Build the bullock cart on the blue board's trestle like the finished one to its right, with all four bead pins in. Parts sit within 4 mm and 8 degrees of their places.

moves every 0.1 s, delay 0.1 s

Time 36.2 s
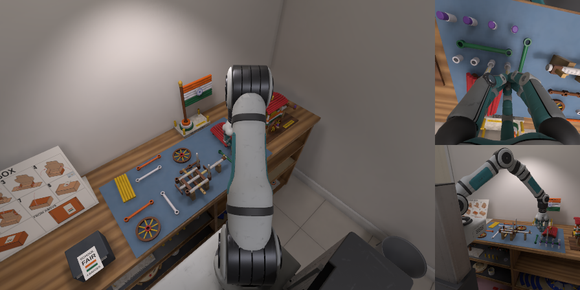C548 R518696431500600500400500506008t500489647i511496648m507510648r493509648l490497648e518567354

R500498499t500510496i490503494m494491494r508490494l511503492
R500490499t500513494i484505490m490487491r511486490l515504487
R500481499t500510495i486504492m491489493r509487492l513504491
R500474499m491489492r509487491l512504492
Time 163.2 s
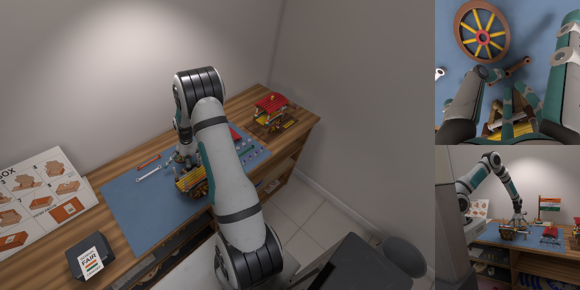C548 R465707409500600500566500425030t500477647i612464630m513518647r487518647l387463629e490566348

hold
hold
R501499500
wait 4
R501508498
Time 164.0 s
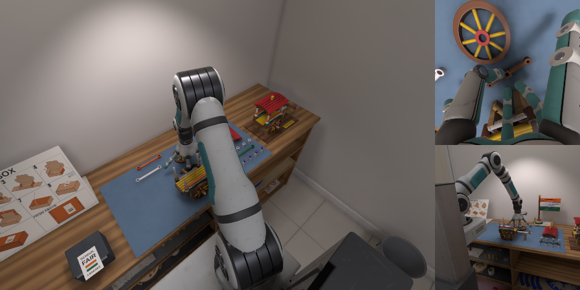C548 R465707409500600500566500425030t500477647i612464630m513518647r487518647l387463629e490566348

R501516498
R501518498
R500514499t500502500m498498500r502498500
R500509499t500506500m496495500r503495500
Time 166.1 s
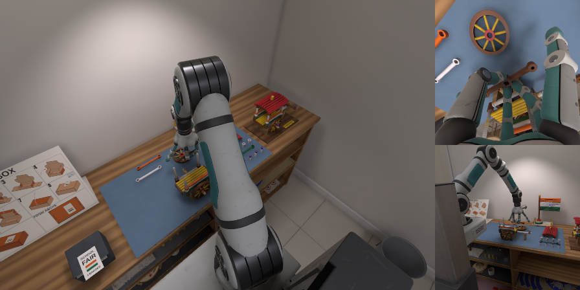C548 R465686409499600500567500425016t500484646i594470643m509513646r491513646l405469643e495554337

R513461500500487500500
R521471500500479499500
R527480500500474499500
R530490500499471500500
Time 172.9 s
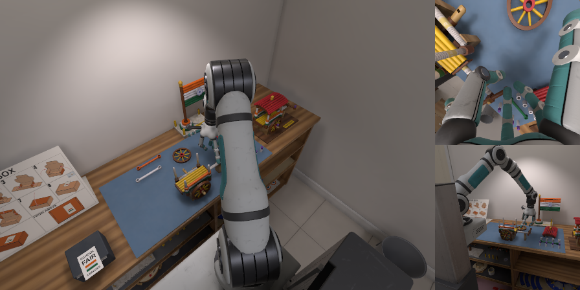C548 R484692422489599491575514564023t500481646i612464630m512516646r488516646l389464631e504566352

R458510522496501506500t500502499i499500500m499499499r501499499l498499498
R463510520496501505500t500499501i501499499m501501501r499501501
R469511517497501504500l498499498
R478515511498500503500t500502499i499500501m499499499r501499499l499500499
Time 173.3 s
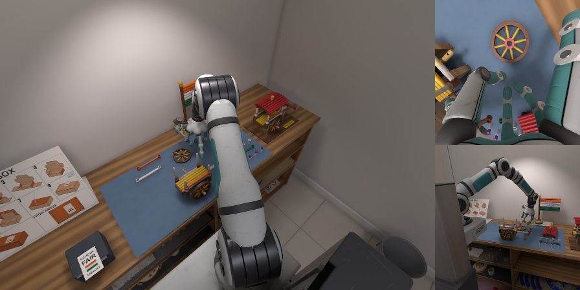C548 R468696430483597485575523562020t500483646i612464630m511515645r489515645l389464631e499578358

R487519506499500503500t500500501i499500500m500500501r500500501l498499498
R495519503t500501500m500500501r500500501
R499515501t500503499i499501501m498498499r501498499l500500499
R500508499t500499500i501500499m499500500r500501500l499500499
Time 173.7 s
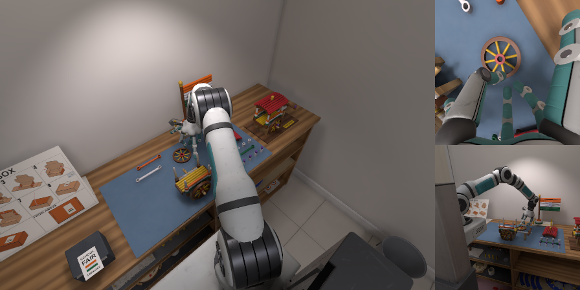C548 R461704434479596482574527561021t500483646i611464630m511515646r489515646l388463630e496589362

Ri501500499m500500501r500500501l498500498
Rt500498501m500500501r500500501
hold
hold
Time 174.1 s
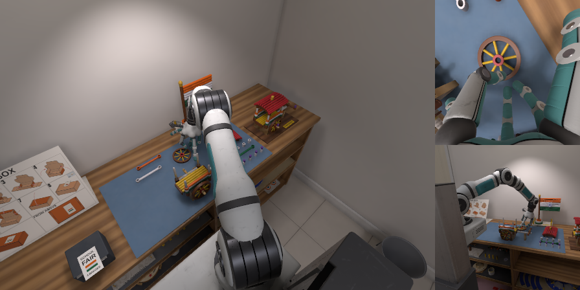C548 R461706434479596482574527561019t500482646i612464629m510514647r489515647l389464631e496590363

hold
Ri500500501
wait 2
R501507500i499500500
R500515500501499500500
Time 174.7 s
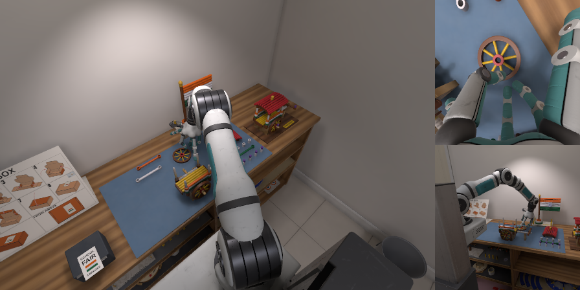C548 R461706434479596483574527561019t500482646i613463629m510514647r490515647l389464631e496590363

R500518500i501500499
R500515499t500502500m499498500r501498500l498499498
R501508499t500505500i503499497m497496500r503496500
R501503499m497495500r503496500
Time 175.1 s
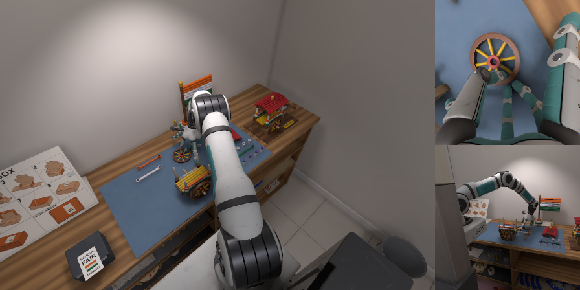C548 R461714434479596483574527562019t500483647i610464632m510514647r490514647l389464631e496595364

R500501499t500505500m497496500r503496500
R500501499t500505500m497496500r503496500
Rt500505500m497496500r503496500
Rt500502499m499499499r501499499
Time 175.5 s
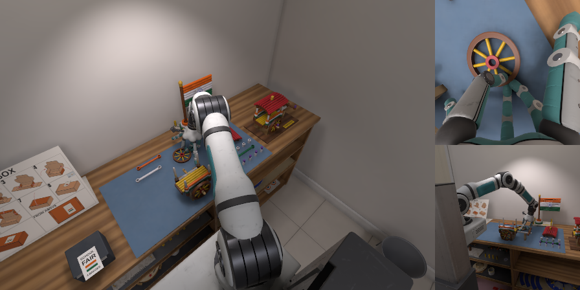C548 R461715435479596483574527562007t500488647i610464632m507509647r493509647l389464631e495596364

Rt500505496i502499498m497497497r503497497l499500499
Rt500508494i499500501m496495495r505495495l502501502
R500499498t500510494i495502504m495494495r506494495l506502505
R500491498t500509495i494502505r505495496l507502506
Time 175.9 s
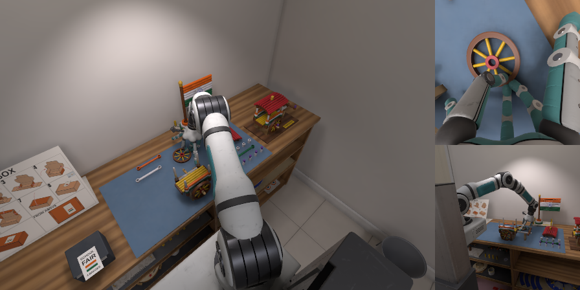C548 R461715435479596483574527562005t500489646i609464633m506508646r493508646l390465632e495596364

R500481499501500498500i494502505l507502505
R501473498507498493500i494502505l506502504
R502471496512497487500l505501503
R503476494517496482500l506502504
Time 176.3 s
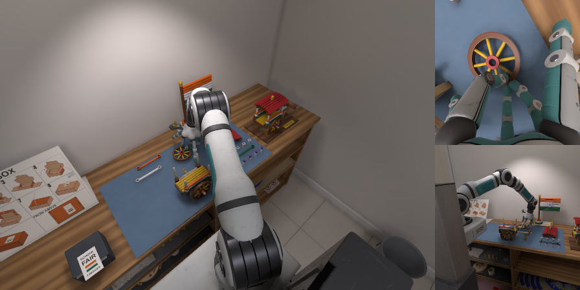C548 R462707434487599490574517565005t500489646i601467639m506508646r493508646l399467639e493584359

R504484494520495478500l507502504
R504488495519495478500
R503490496518496479500
R503491496518496479500l504501502
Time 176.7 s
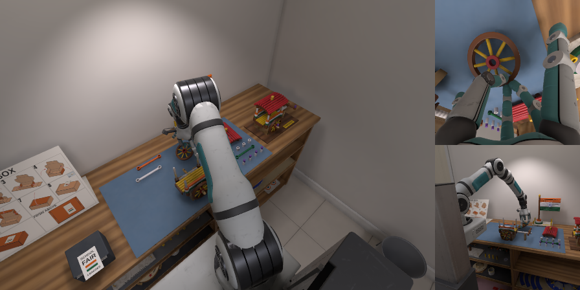C548 R464700433517597518568475569005t500489646i600468640m506508646r493508646l406469643e485573350

R503492496517496479500
R504491496517496478500
R505491495518496476500l503501501
R505491495520497474500
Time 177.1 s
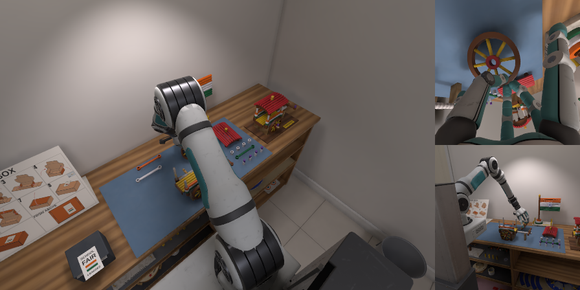C548 R466696433540582540553443563005t500489646i600468640m506508646r493508646l409470644e478572346

R505491496520497472500
R506492497519497472500
R505495497517498476500
R505499497514499480500
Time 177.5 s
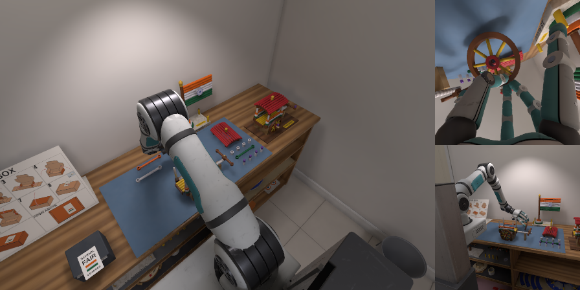C548 R469691432564546562521412543005t500489646i600468640m506508646r493508646l411471645e468581345

R504506498509500487500
R503511499
R502508499501500498500
hold
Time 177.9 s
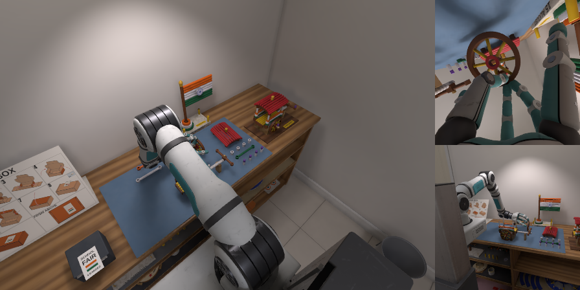C548 R470693431570524568503405531005t500489646i600468640m506508646r493508646l411471645e463592346

hold
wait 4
R502499500
hold
hold
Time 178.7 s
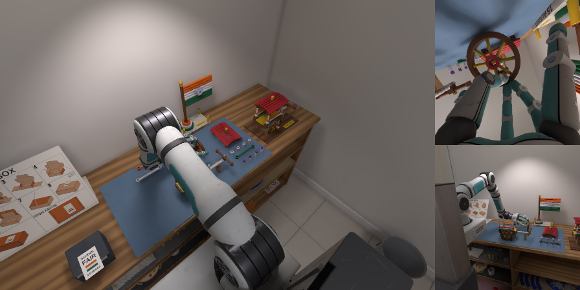C548 R470694431570523568502405530005t500489646i600468640m506508646r493508646l411471645e463594347

R501500500
hold
R501500500t500511494m492492494r507492494l499500500
R501502499501498501500t500512493m492491493r508492493
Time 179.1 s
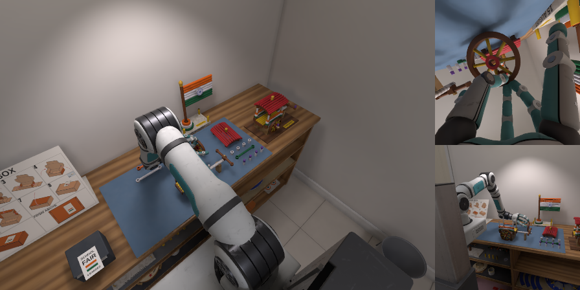C548 R470694431570523568502405530005t500489646i600468640m506508646r493508646l411471645e463594347

R501502499t500506497m496495497r504496497
R501501499t500499500m501500500r500500501l501500500
Rr500501500
R501500500t500499500m501501500r500501500
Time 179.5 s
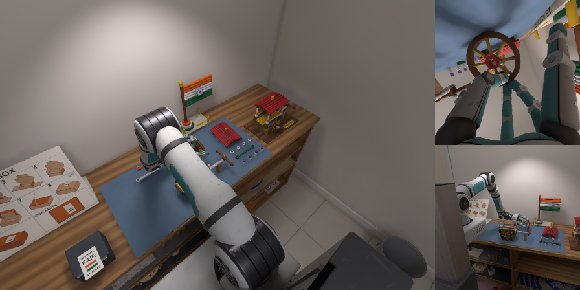C548 R470695431569523569502404530007t500488647i600468640m507509647r493509647l411471645e463594347

Rr499501499
Rt500499499m501501499
Rt500496500i501500499m503504500r497503500l498500499
Rt500495500i507498495m503505500r498504500l489496494
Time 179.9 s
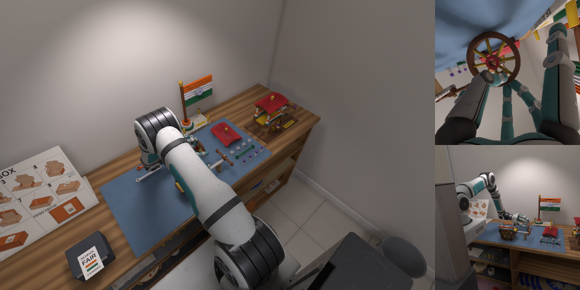C548 R470695431569523569502404530010t500487646i600468640m508510646r492510646l411471645e463594347

Ri508497494l487496492
Ri508497493m501502500l484495490
Ri506498495l486496491
Rl490497492
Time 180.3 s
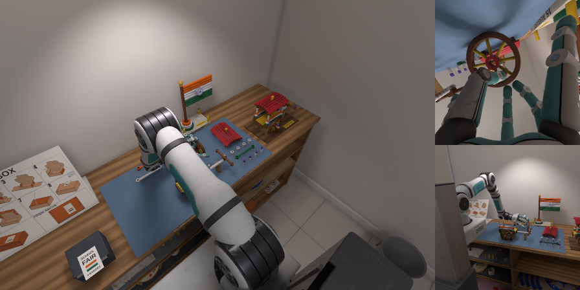C548 R470695431569523569502404530019t500482646i607465634m511514646r490514646l393465634e463594347

Rl494498495
Ri504499496
R501498500497500503500t500498500m501501500r499502500
R502497500492501510500i503499497
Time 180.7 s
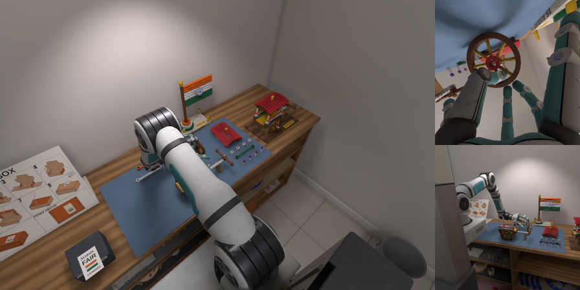C548 R470695431568524569502405530019t500482646i610464632m511514646r490514646l387463629e463594347

R504495501486503517500t500498500m501502500r498502500
R505494502481503522500
R505494502479503525500
R506495502478504526500
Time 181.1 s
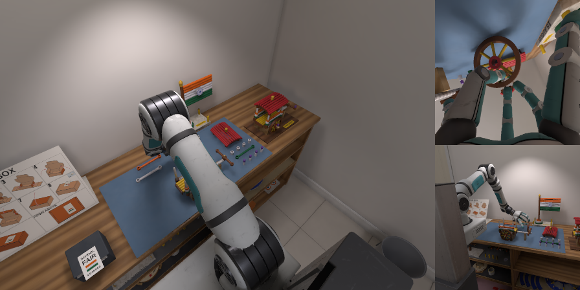C548 R471694432560556557528418551024t500480646i611464631m512516646r488516646l387463629e469581346

R506496503479504526500
R505497503481504524500
R506497502482503522500
R506498502482503522500
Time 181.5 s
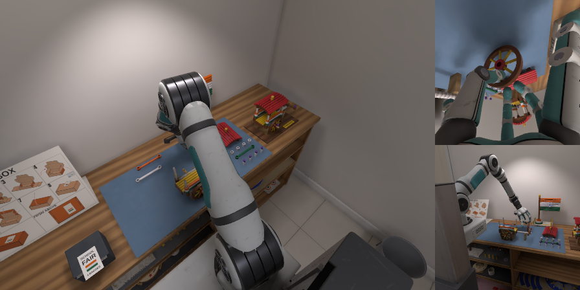C548 R472694432536588532556453568024t500480646i611464631m512516646r488516646l387463629e482569346

R507499501482503522500
R506500501483503520500
R505500500485502517500
R504500499490501512500t500504500m498497500r502498500
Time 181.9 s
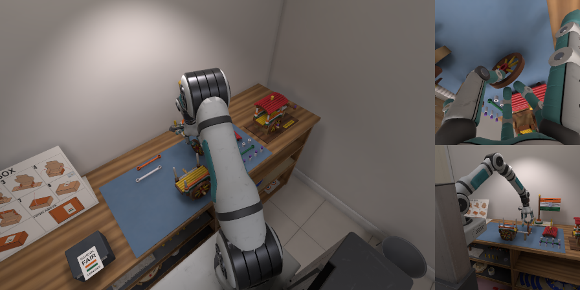C548 R473694432504600504568494573024t500480646i611464631m512516646r488516646l387463629e495569352

R502499499495501506500t500505500m497496500r502497500
Rt500505500r503497500
R500498498t500505500m497496500r503496500
Rt500505500m497496500
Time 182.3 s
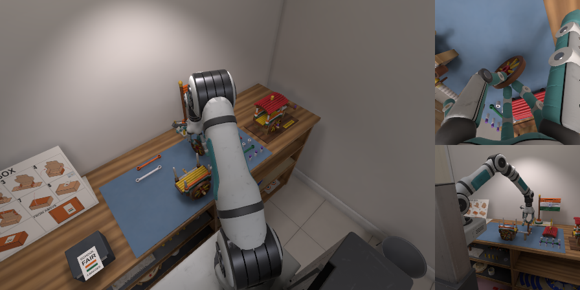C548 R474694432499600500569501573016t500485647i611464631m509513647r490514646l387463629e497570353

Rt500503500m497496500r503496500
Rt500503498i501500499m498498498r501498498
Rt500508495i499500501m496494496r504494496l502501502
Rt500513492i496501504m494491493r506492494l505502505
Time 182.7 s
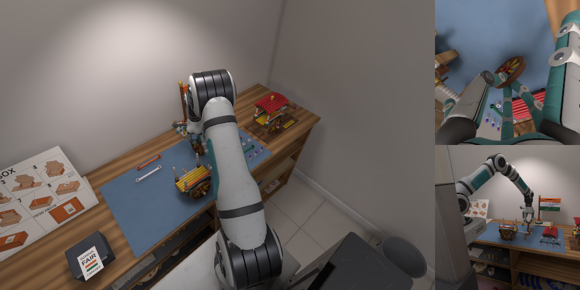C548 R474694432499600500569501573012t500487647i611464631m508511647r492512647l387463629e497570353

Rt500513492i494502505m494490493r506491494l506502506
Ri493502506l506502505
R500498499i494502505l508502506
Ri494502504r505491495
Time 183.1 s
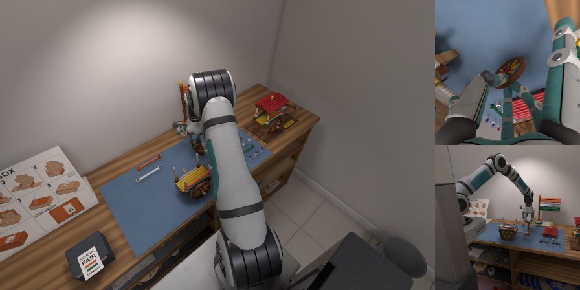C548 R474694432499600500569501573009t500488646i604466636m507511646r493511646l396466637e497570353

Ri496501503m495490494
Ri497501502
Ri497501502l498500499
R500497499i499501501
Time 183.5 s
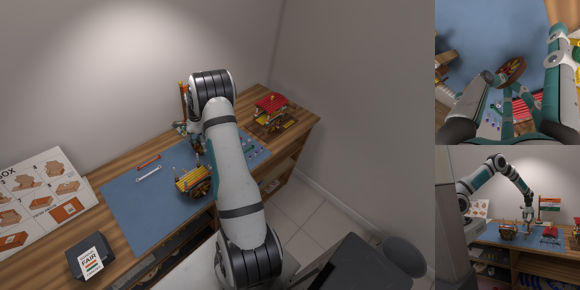C548 R474693432499600500569500573009t500488646i599468640m507511646r493511646l403468642e497570353

R500489499i499501501
R501481499
R501474498500501500500i501500499m496490494
R500469497500503500500
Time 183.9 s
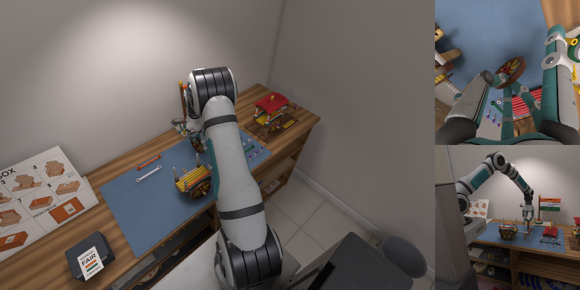C548 R474686432499600500569500572009t500488646i598469641m507511646r493511646l400468640e498566350

R497468492500510500500
R494471487500517500500
R491479482500524500500
R490488480500529500500r504491494
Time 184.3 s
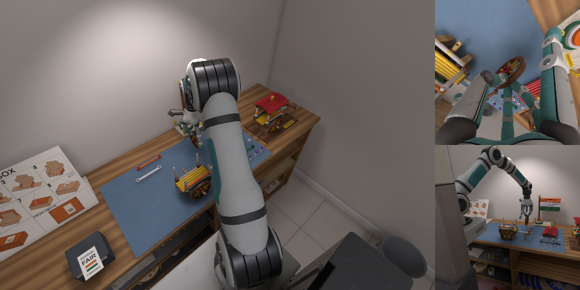C548 R472675428499600500582500558009t500488646i596469643m507510646r493511646l400468640e498560345

R489496478500530500500
R490501478499531500500
R490505478499531500500
R489506478500531501500r503491495
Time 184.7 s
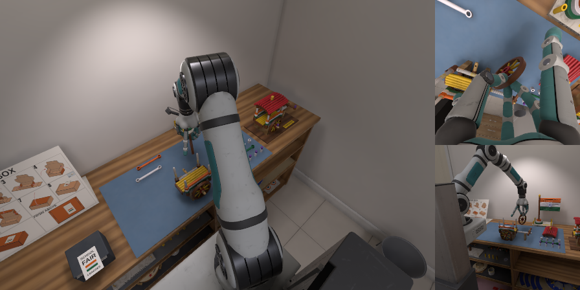C548 R467674419500600500599500515009t500488646i596469643m507510646r493511645l400468640e497555340

R489507478500531501500
R489507478500531500500
R490507478500531500500
R490507478500531500500
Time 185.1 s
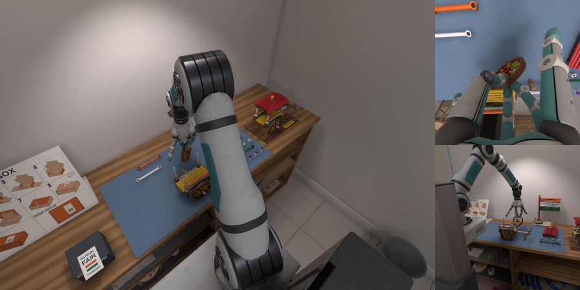C548 R462678409500600500595501468009t500488646i596469643m507510646r493511645l400468640e495552336

R490510478500531501500
R490514479500529501500
R493520484499523500500
R496524490499515500500t500513492m497489494
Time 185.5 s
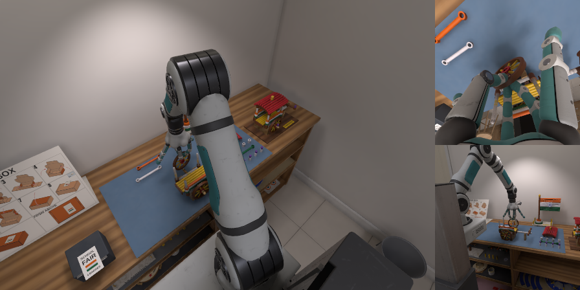C548 R457683400499600501571501430009t500488646i596469643m507510646r493511645l400468640e492551333

R499522495500507500500
R500516498
R501507500
R501501500
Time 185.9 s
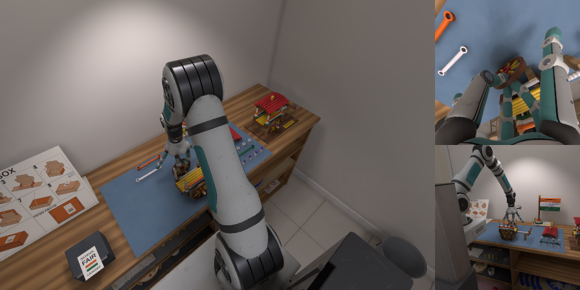C548 R457692398500600500564500423009t500488646i596469643m507510646r493511645l400468640e489555336

hold
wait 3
Rr502491496
hold
hold
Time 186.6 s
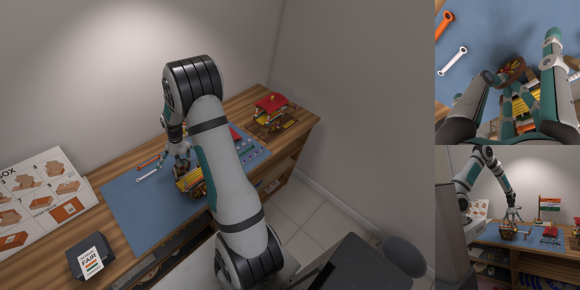C548 R457692398500600500564501423009t500488646i596469643m507510646r493511645l400468640e489555336

R501498499500501500500
R502497499
R502498499
R502499498
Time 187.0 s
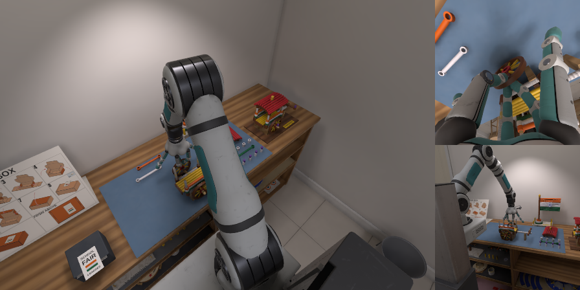C548 R457692398500600500563501423009t500488646i596469643m507510646r492511646l400468640e489555336

R503499497
R504499495
R506500493
R508500491
